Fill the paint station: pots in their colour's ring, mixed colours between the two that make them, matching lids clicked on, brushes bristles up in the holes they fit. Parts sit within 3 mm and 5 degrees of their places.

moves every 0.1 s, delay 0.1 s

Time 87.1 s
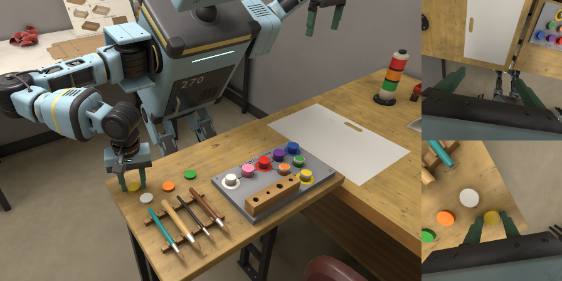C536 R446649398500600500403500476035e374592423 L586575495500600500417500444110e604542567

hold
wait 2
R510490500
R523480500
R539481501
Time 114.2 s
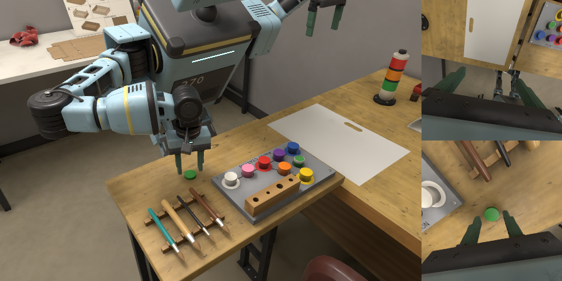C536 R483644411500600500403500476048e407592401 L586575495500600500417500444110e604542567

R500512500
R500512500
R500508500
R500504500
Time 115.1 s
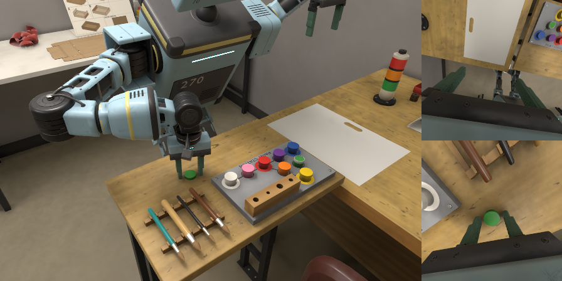C536 R483649410500600500403500476047e407594401 L586575495500600500417500444110e604542567

R500500500500500500465
hold
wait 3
R500485500
R503471500e503485499
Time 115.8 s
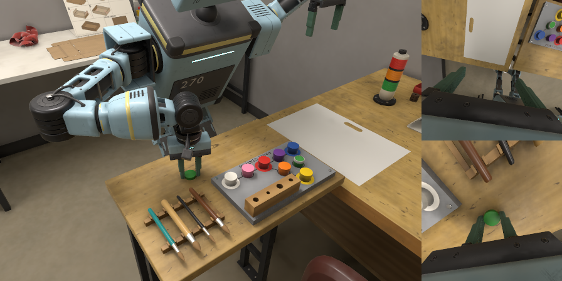C536 R483649410500600500403500476034e407594401 L586575495500600500417500444110e604542567

R517469501
R532476503
R544486504
R550493505
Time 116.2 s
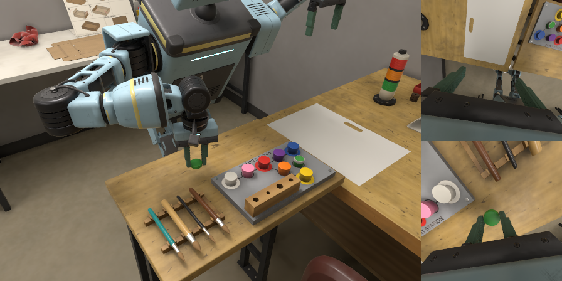C536 R490638411500600500403500476034e415589399 L586575495500600500417500444110e605541567

R551497506e552495495
R550497505
R550496505
R551496505
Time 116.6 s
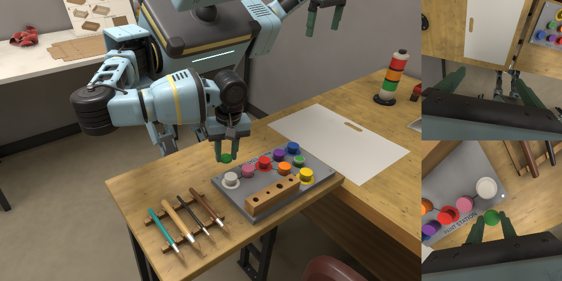C536 R511635413499600500403499476034e437587397 L586575495500600501417500444110e605542567

R551497505
R551497505
R551497505
R550497505
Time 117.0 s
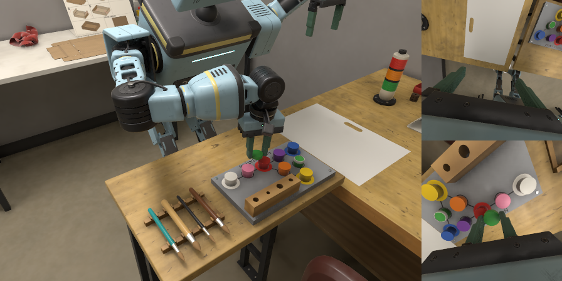C536 R533634415499600501403499476034e459586401 L586575495500600500417500444110e604541567

R550497505
R549497505
R540498504
R528499502
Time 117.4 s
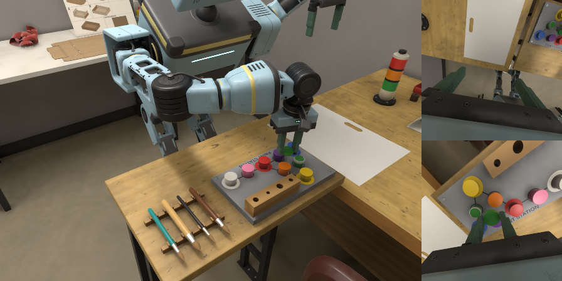C536 R555632417499600501403499476034e479585410 L586575495500600501417500444110e604541567

R515500500
hold
hold
hold
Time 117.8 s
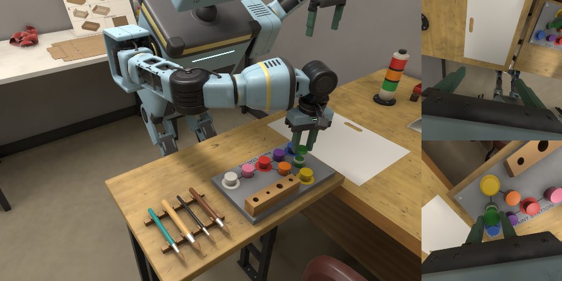C536 R562632418500600500403500476034e486585415 L586575495500600500417500444110e604541567

R500508500
R500516500
R500517500
R500511499
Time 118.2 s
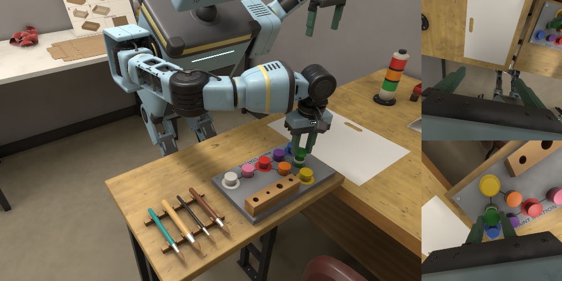C536 R562635418500600500403500476034e486587415 L586575495500600500417500444110e605542567

R500508500
R500506500
hold
R500502500
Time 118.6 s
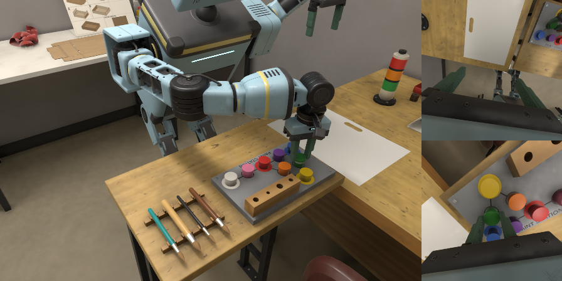C536 R562639417500600500403500476034e486589415 L586575495500600500417500444110e605542567

hold
hold
hold
R500500500500500500510
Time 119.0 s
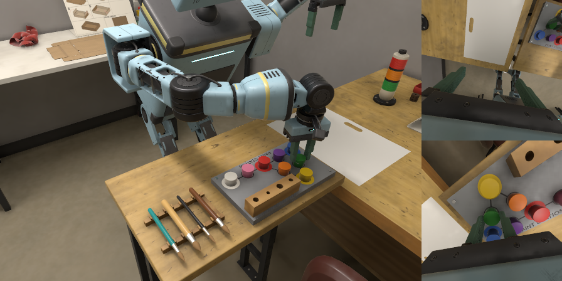C536 R562640417500600500403500476034e486589415 L586575495500600500417500444110e605542567

R500500500500500500509
hold
hold
R500497500
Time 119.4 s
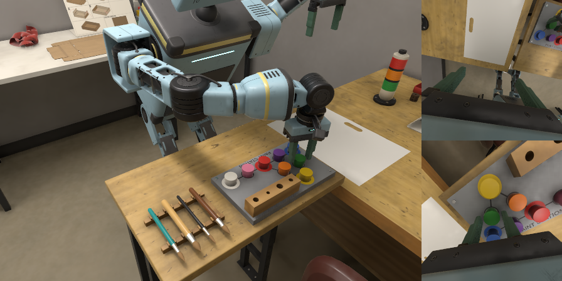C536 R562640417500600500403500476043e486589415 L586575495500600500417500444110e605542567

R500492500
R500490500
R500494501
R500498501
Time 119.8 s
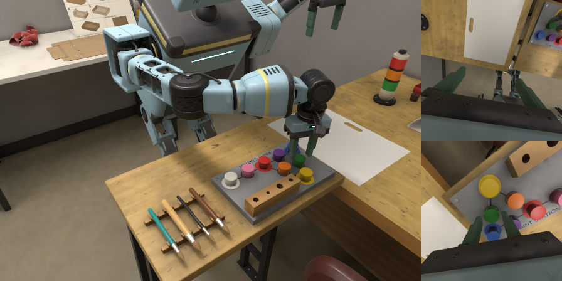C536 R562637417500600500403500476043e486588415 L586575495500600500417500444110e604542567

hold
R500500500500500500472
hold
hold
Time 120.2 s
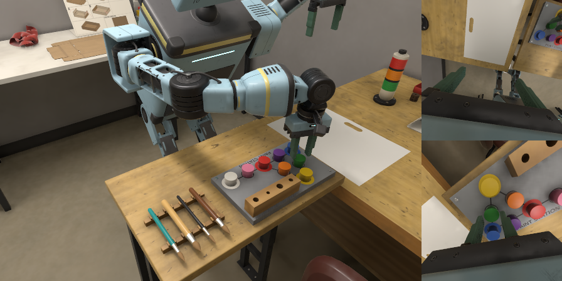C536 R562637418500600500403500476029e486587415 L586575495500600500417500444110e604542567

hold
R500501499
R500506500
R500510500
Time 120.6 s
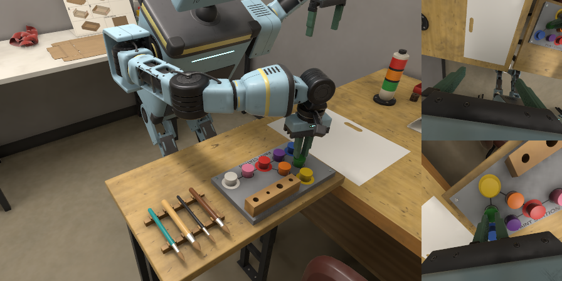C536 R562637417500600500403500476015e486587415 L586575495500600500417500444110e604542567

R500512500
R500514500
R500516500
R500518499
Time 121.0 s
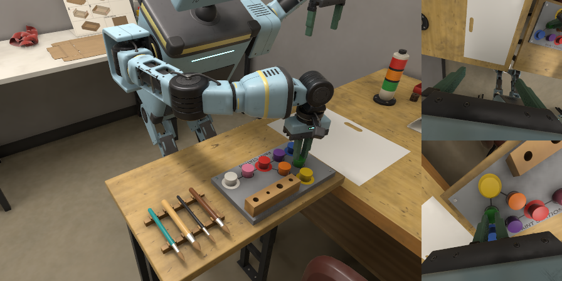C536 R562639418501600500403501476015e486588415 L586575496500600500417500444110e604541567

hold
R499519499
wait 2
R491501493502499502500
R480487487504498502508
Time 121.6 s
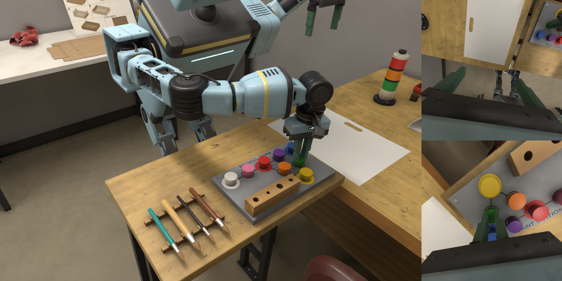C536 R562639418501600500403501476015e486589415 L586575496500600500417500444110e605542567

R466486477505497502500
R456492473506495502500
R451500471508495503500
R453502470508495503500e460502481
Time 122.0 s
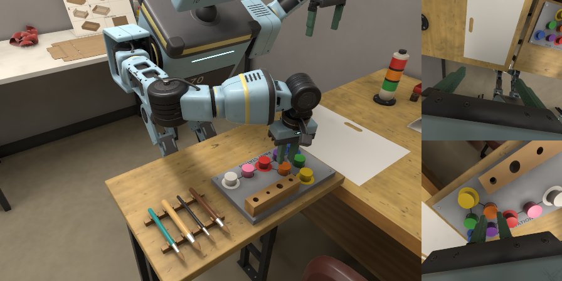C536 R547635408498600508405500470023e474588407 L586575495500600500417500444110e605542567

R453502470508495503500
R452502471508494504500
R452501470507494504500
R452502470507495504500
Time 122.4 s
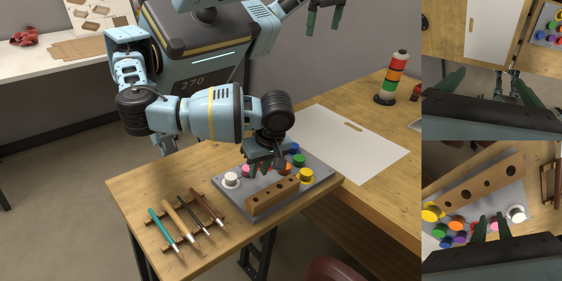C536 R526636396492598519407500462023e458589400 L586575495500600500417500444110e604542567

R452502470507495504500
R451503471508495504500e473493496
R451503470508495504500e475486498
R452501470507495504500e479489499
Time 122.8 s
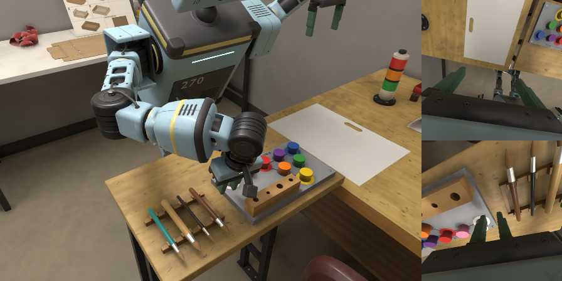C536 R506637383486595529410500455023e445590397 L586575495500600500417500444110e604542567

R452502470507495504500e484496499
R452501470507495504500e487494500
R451502471507494505500e492495500
R453502472506494505500e496499500
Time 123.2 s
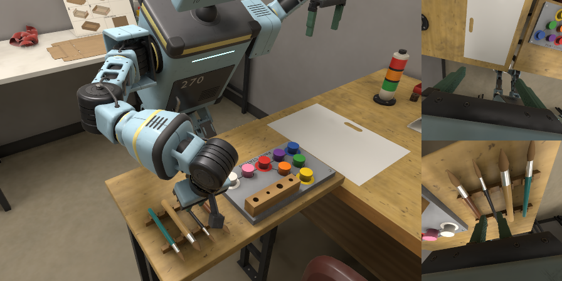C536 R488637372480591536414501450023e437586397 L586575495500600500417500444110e604542567

R462501477505496504500
R473501483504497503500
R486501491
R496500497
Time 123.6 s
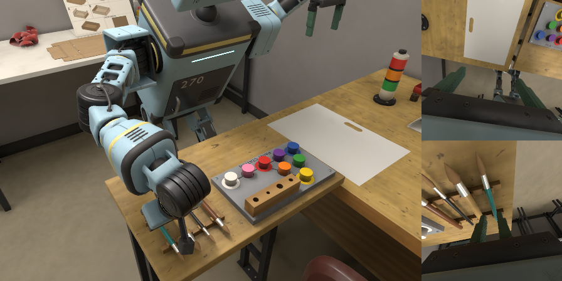C536 R470638361473587542417501444023e436586397 L586575495500600500417500444110e604542567

hold
hold
R500507499
R501513498500501500500
R501516498
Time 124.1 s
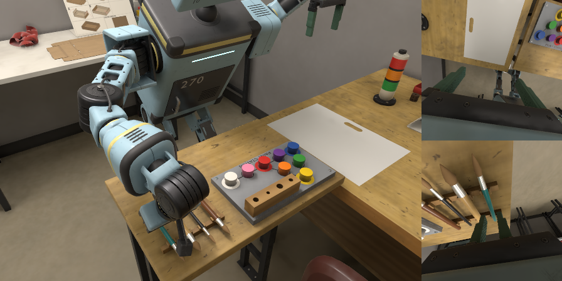C536 R470639361472587541417500444023e437587397 L586575495500600500417500444110e604542567

R500515499
R500511500
R499506500
R500503500
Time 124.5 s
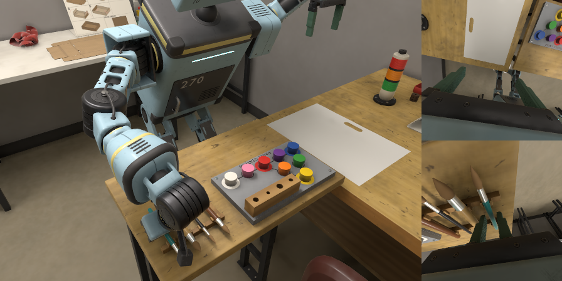C536 R470645360472586542417500444023e438590397 L586575495500600500417500444110e604542567

hold
hold
R500500500500500500477
hold
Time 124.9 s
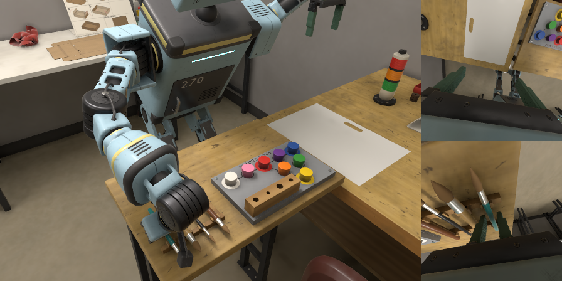C536 R470646360472587542417500444023e438590397 L586575495500600500417500444110e604542567

hold
hold
hold
hold
R500491500
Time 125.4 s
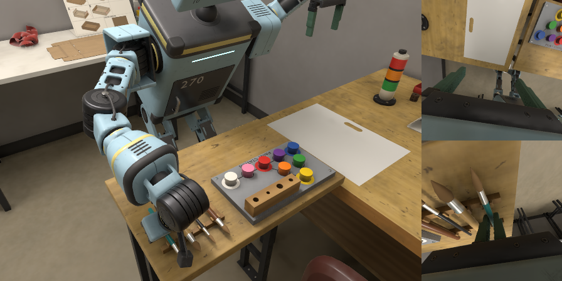C536 R470646360472587542417500444009e438590397 L586575495500600500417500444110e604542567

R502483500499500500500
R512480504494500497500
R522482508489500493500
R529484511486500490500
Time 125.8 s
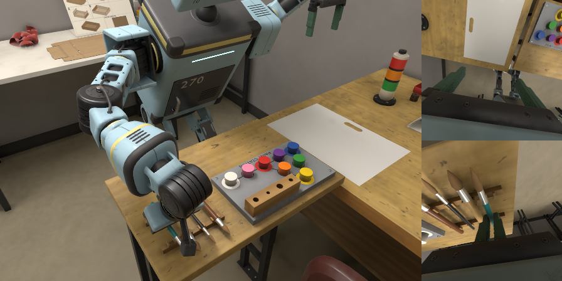C536 R473639361475590537417499444009e436587397 L586575495500600500417500444110e604542567

R532487512485500489500
R534489512485500489500
R534488512485500489500e490489501
R533488511485499489500e492489502
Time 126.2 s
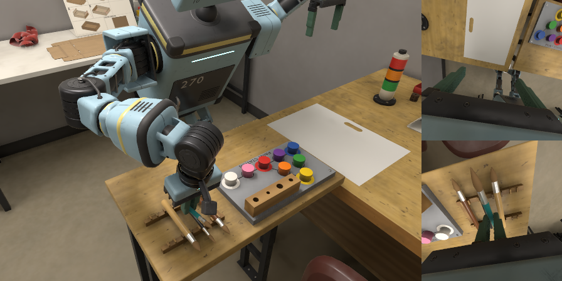C536 R485634366487597518417500444009e428582397 L586575495500600500417500444110e604542567

R533488512485499489500e494490502
R534488512485500489500
R534488512485500489500
R534488512485500489500
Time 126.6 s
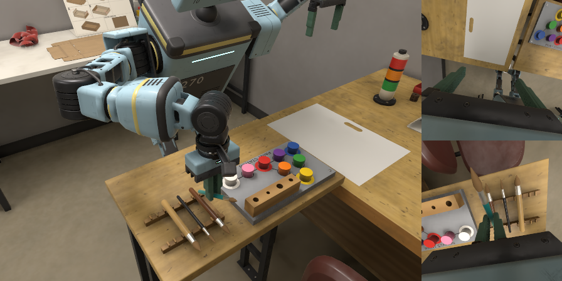C536 R500629371502600496417500444009e426578398 L586575495500600500417500444110e604542567

R533488512485499489500
R533488512485499490500
R534487512484500489500
R534487512484500489500
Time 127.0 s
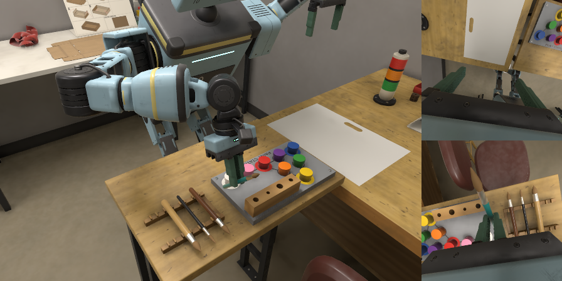C536 R514624376518595474417500444009e428576398 L586575495500600500417500444110e604542567

R533488512485499489500
R534488513485499489500
R533488513485500489500e522493502
R533488513485500490500
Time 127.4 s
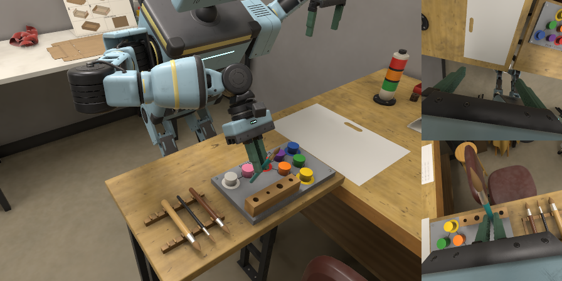C536 R530618382533581451417500444009e435574398 L586575495500600500417500444110e604542567

R533489512485500490500
R534494512484500489500
R533498512485499489500
R527503511488499491500
